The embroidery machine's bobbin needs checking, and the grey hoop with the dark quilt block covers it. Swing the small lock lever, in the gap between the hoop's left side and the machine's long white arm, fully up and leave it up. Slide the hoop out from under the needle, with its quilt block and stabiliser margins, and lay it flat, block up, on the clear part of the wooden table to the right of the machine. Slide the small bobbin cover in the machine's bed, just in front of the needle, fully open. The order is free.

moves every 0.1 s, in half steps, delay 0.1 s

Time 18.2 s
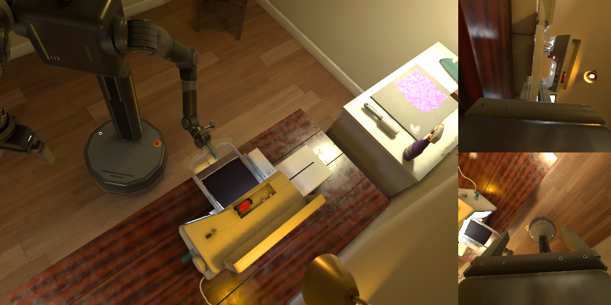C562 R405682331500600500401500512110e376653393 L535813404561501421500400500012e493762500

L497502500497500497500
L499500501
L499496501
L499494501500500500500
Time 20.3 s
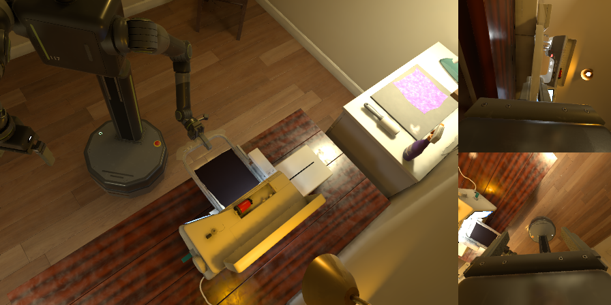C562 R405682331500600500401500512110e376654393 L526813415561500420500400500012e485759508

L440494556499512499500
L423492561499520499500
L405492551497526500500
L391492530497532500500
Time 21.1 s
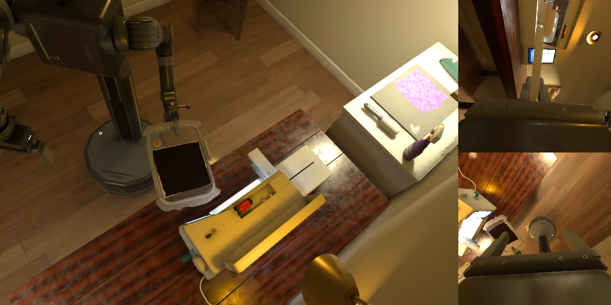C562 R405682331500600500401500512110e376654393 L486812427525502403500400498012e464752523

L412500424500530500500
L425502414500524500500
L440500403500518500500
L452500397500512500500
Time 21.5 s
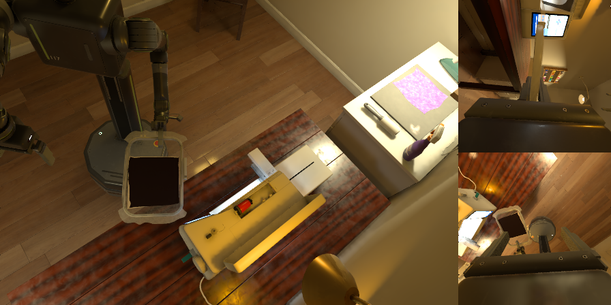C562 R405682331500600500401500512110e376654393 L469813409504505400500400495012e460758517

L465498393500508500500
L475498392500506500500
L481498392
L485498391499502501500
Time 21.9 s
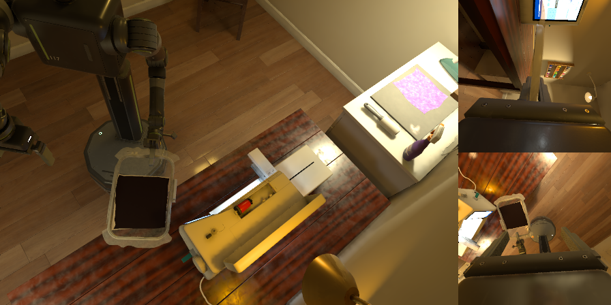C562 R405682331500600500401500512110e376654393 L462814386498508400500400492012e460768504

L487500392500504500500
L487500392500506500500
L487502392
L488504393500504500500
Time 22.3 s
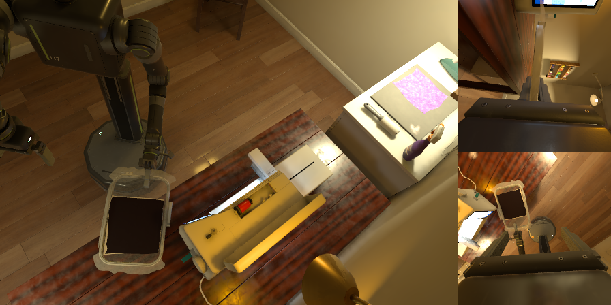C562 R405682331500600500401500512110e376654393 L460815361496510401500401490012e463777485

L488508393500506500500
L488508393500506500500
L489510395500504500500
L488510396501502501500
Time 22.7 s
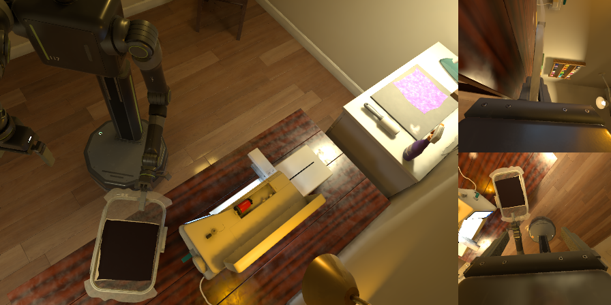C562 R405682331500600500401500512110e376654393 L457818337492512401499401488012e466782462

L490510405
L491510418501500499500
L492508436
L493502452500500500500
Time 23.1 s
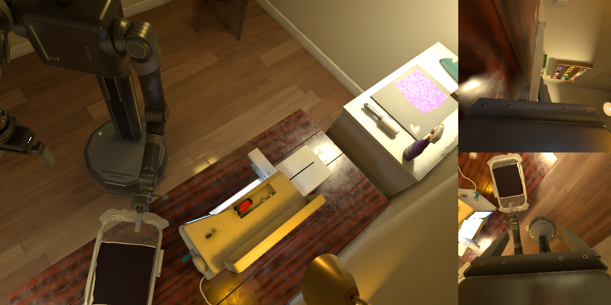C562 R405682330500600500401500512110e376654393 L456821316492515402499401485012e466781439

L494502462
L494500464500500500500
L494498467
L495498472
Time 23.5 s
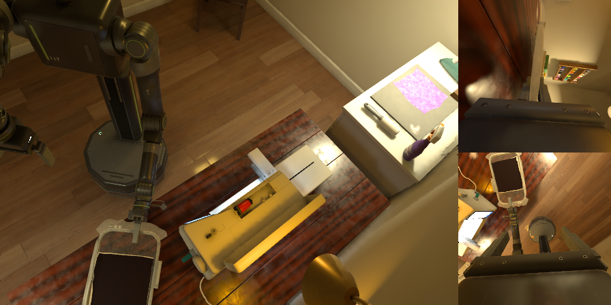C562 R405682331500600500401500512110e376654393 L455822307492517402499401483012e464778427

L498496483
L499494496
hold
hold
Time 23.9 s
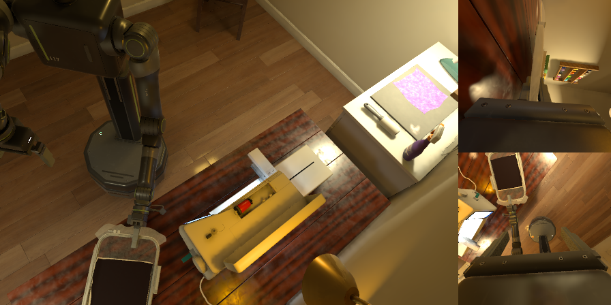C562 R405682330500600500401500512110e376654393 L455823303492517402499401483012e464777421

hold
hold
L497496503497500500540
L499496501500500500540
L497500500506500500540
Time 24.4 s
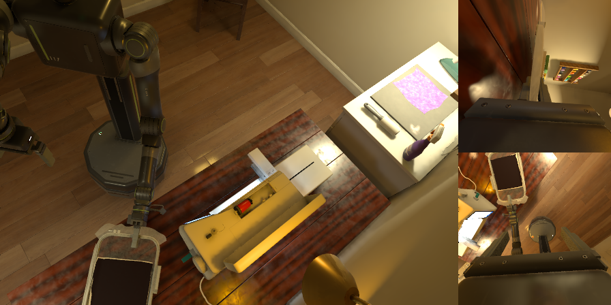C562 R405682331500600500401500512110e376654393 L455823303492517402498401483012e464777421

L499506499513502499540
L497512500523502498540
L499514499530500497538
Re500498503 L499516501534500495500
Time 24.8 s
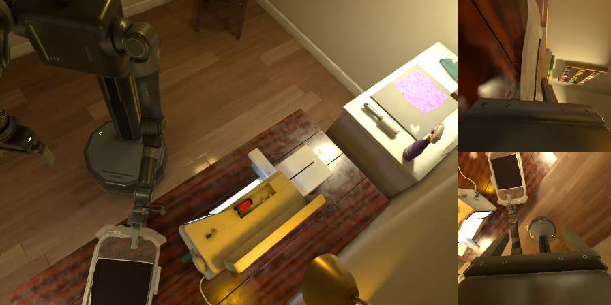C562 R405682331500600500401500512110e376654393 L455825302491527404498404473036e464776421

L497512503534502495500
L494510505534502495500
L496508507534502495500
L500506508534502495500
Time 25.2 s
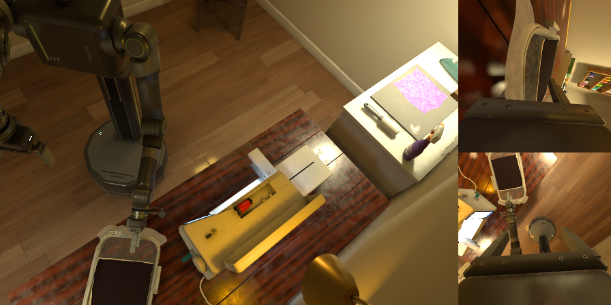C562 R405682331500600500401500512110e376653393 L454828302491551414495414450060e465776419

L500506511534502495500
L500504514531502495500
L499502520527500497500
L501502527524500497500
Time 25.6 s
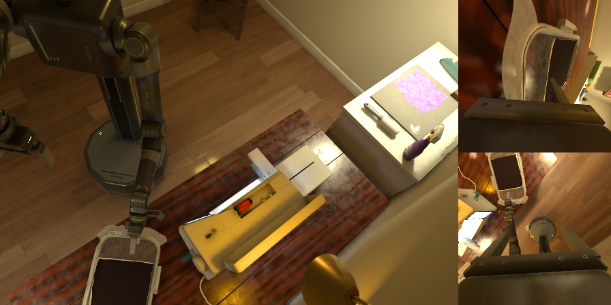C562 R405682330500600500401500512110e376654393 L454831304492571430492429430060e466773414

L503504533523502498500
L503502533517502498500
L502500531511500498500
L500498535
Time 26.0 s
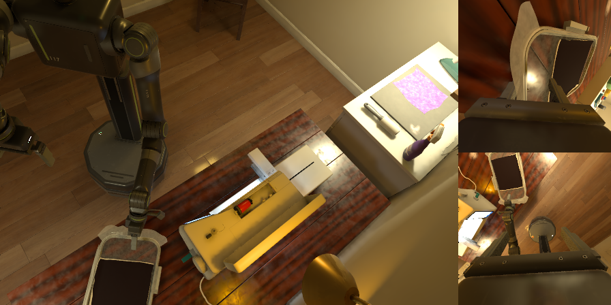C562 R405682331500600500401500512110e376654393 L455832310493581442490442419060e467773414

L500498541
L501492548499502501500
L503486552496502501500
Re500498503 L503482547493502501500
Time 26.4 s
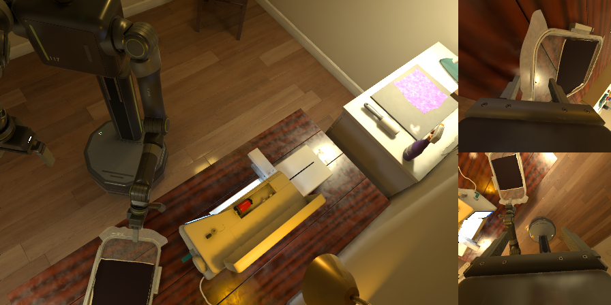C562 R405682331500600500401500512110e376654393 L455831319493583444490444418059e468777422

L502482537493502501500
L499488520
L498496507
L499498501
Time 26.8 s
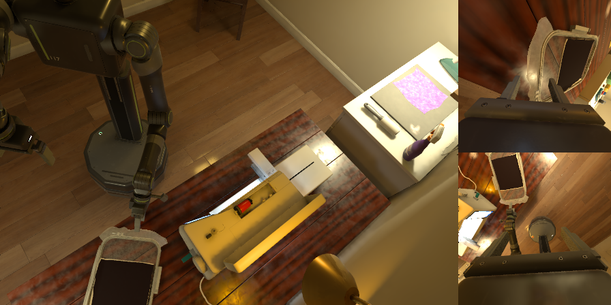C562 R405682331500600500401500512110e376653393 L456828326492580441489440421059e470779432

hold
L498494504499500499460
L501480516499500499460
L505464528499500501460
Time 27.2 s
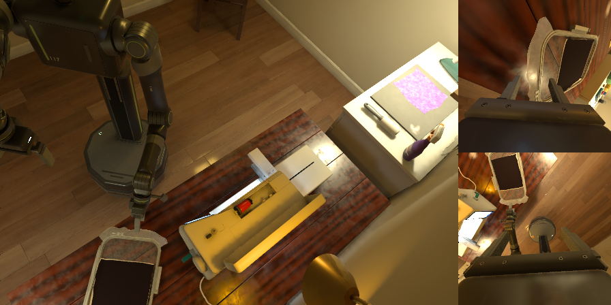C562 R405682330500600500401500513110e376654393 L456828326492580441489440421059e470779432

L530454541497494500500
L558450550496486498460
L579456552496480498467
L590466550493478498500
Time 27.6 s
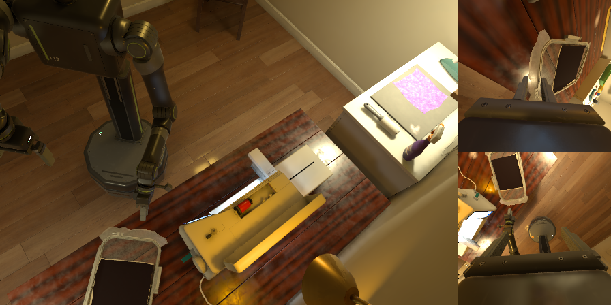C562 R405682331500600500401500512110e376654393 L463819335495579439493438422019e476780441

L596472544493476498500
L596476541494476497500
L598478540493476496500
L599480541492476497500
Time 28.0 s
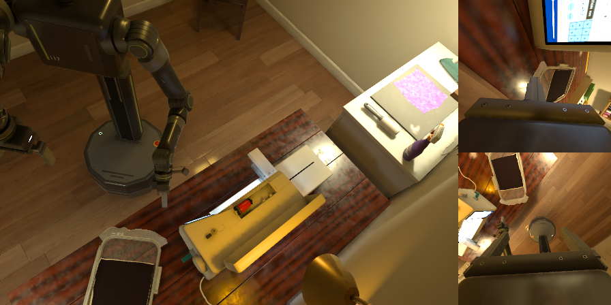C562 R405682331500600500401500512110e376654393 L484812345507576436506435424000e492775453

L599480541492476497500
L599480541492474497500
L601482540493474498500
L601482540494476497500
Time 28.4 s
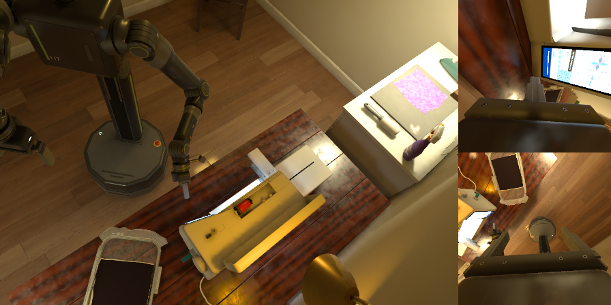C562 R405682331500600500401500512110e376654393 L506808354521572434518431430000e508765462

L601482540493476496500
L602482539492476497500
L602484539493474498500
L601484537494474497500
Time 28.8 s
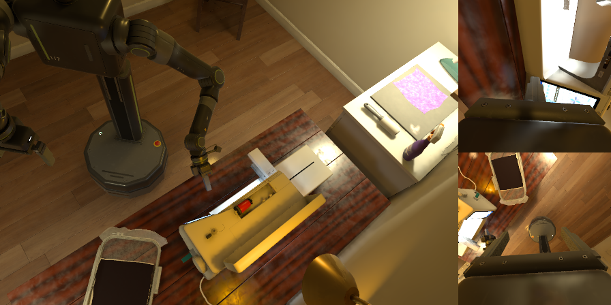C562 R405682331500600500401500512110e376654393 L529805362534568435529427438000e522751469

Re501498504 L604484535494476497500
L604486532494476497500
L604488526493478496500
L604492518492480497500
